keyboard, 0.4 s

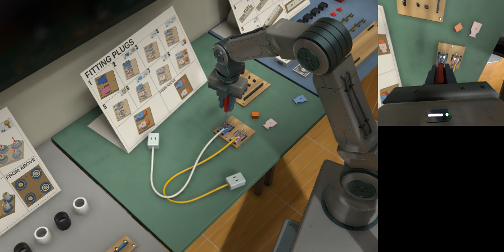R 94 1060 990, 1 100 0, 87 -1 -49, 20. Base. Camera 1932, -2 76 65, 100 2 0

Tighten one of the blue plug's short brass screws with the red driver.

> r5 e20 x6
